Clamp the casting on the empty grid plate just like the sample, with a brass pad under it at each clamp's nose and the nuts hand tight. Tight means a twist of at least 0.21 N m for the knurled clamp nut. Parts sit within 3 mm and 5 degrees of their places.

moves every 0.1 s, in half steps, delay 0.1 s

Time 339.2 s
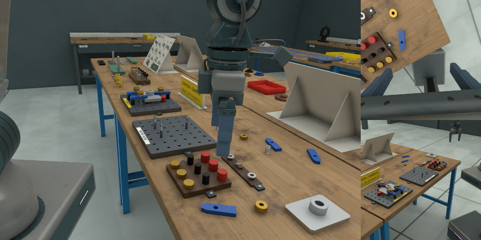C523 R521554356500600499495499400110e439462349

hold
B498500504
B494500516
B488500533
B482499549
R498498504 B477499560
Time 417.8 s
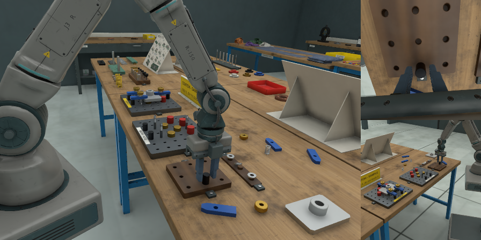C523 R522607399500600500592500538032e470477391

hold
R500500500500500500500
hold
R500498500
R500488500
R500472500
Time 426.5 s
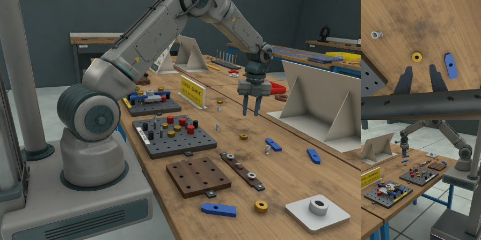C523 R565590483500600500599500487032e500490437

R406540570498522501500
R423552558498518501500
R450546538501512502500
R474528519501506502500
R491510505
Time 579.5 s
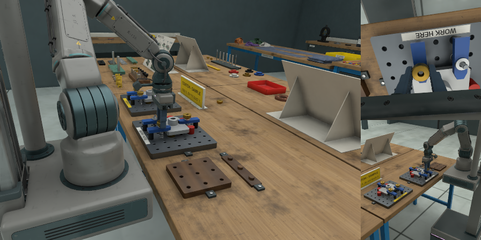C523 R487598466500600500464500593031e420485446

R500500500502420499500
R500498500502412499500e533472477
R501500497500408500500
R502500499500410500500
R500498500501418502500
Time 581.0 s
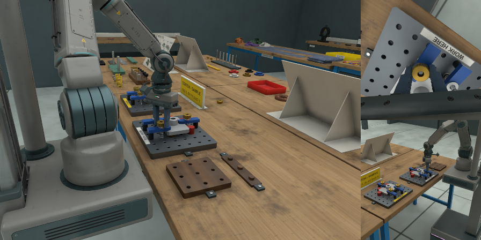C523 R487598466500600500417500555031e428478441

R500502500499562503500
R500502500498560501500
R499502498500558500500
R499502498500538500500
R500502500501516502500
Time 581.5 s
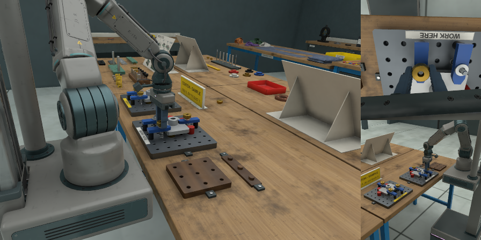C523 R487598466500600500455500589031e422484446

hold
hold
R500500500500474500511
R500500500502446499500
R502500499502426499500
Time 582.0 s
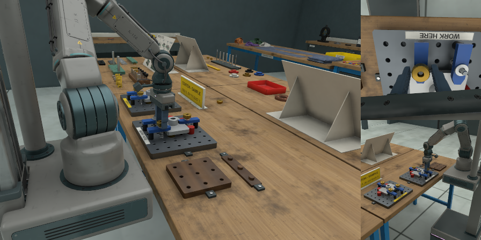C523 R487598466500600499447500585041e422484446

R500500500500418500500e530476480
R500500500500422500500
R500498500502436499460
R501498497501474502460
R500500500500510500460
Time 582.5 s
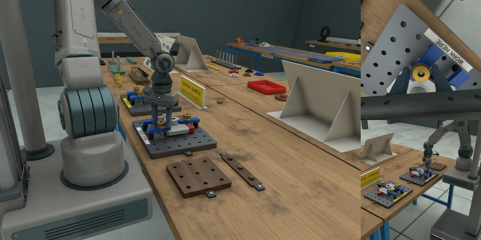C523 R487598466500600500407500537031e430477440

R502500499500530500490
R502500499500536500490
R500500500500542500490
R500500500500550500500e475520517
R499500498498552501500
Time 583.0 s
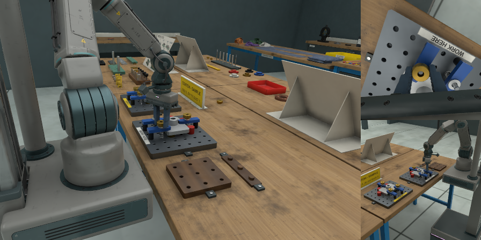C523 R487598466500600500421500561031e427479442

R500500500498552501500
R501500502500552500500
R500502500500550500500
R500502500500534500500
hold
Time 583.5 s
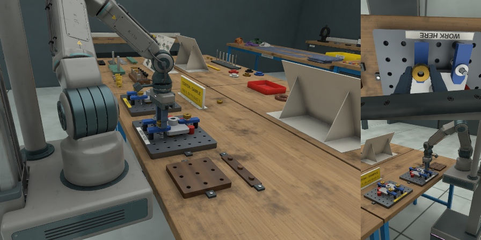C523 R487598466500600500455500589031e421484446

hold
R500500500500478500511
R500500500500452500500
R500500500501434502500
R500500500503428501500
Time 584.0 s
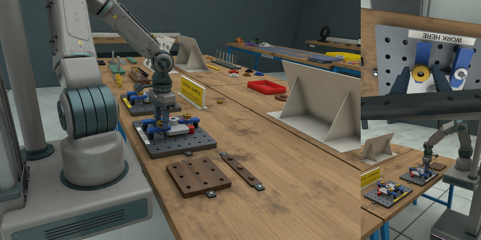C523 R487598466500600499438500579042e423483445

R502500499502432499500
R499500498500444500460
R500500500500478500460
R500498500500512500460
R502498499500530500490
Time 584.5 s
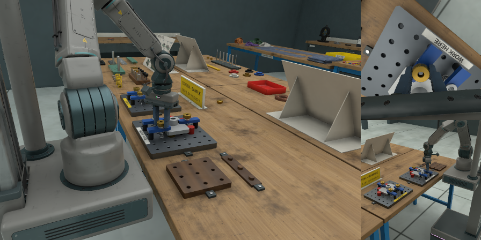C523 R487598466500600500411500546031e429478441

R502500499500534500490e482514513
R502500499500542500490
R500500500500550500500
R500500500500554500500
R500500500500550500500
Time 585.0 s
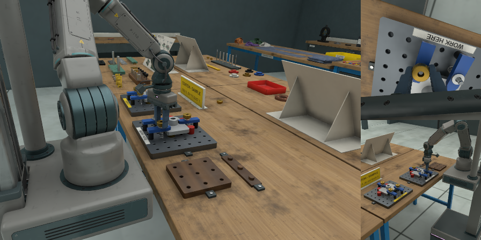C523 R487598466500600500433500575031e425481444

R500500500500534500500
hold
hold
R500500500500502500510
R500500500500502500508
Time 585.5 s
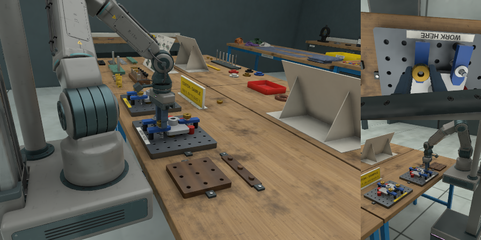C523 R487598466500600500449500586031e422483445

hold
hold
hold
R502492499
R502482499
R500466500
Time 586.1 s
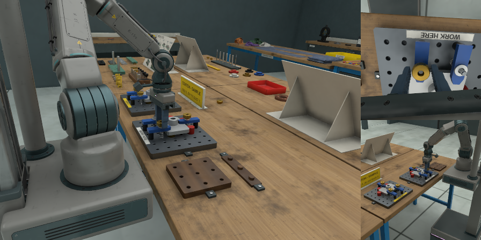C523 R487597466500600500449500586039e422483445

R499456498e478498482
R500462500e473506493
R500476500e478510501
R500488500e489506502
Re497504502
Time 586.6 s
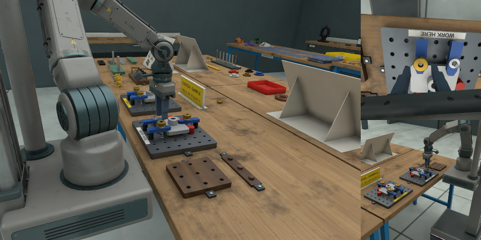C523 R487588466500600500449500586039e417483442

hold
hold
B496500500
R500500500 B485500500
B474500501
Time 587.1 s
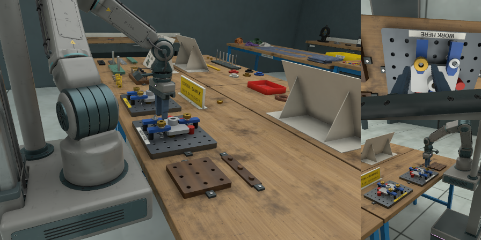C523 R487588466500600500449500586039e416483442

R496498498500500500500 B472500503
B482500504
B494500505
B501500508
B502500514
